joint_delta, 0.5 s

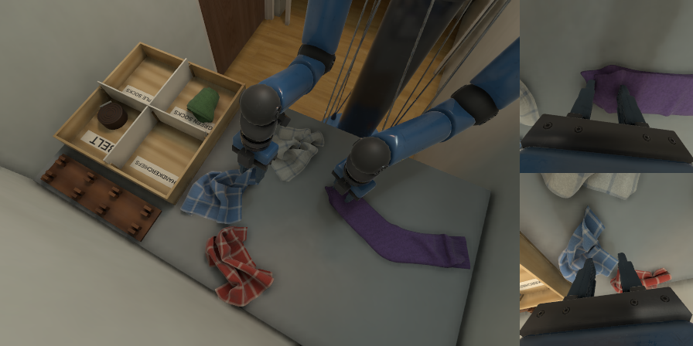R joints 9 -2 124 -1 -108 5, 442 -274 116, 24 -5 -97, 23 97 1, 39. L joints -41 5 100 -1 -105 7, 373 -29 24, 1 2 -100, 55 83 2, 39. Torso joints 656. Base. Camera 660 -139 731, -33 -17 -93, -36 93 -4

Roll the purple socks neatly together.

L500498487500515500500 B500500500
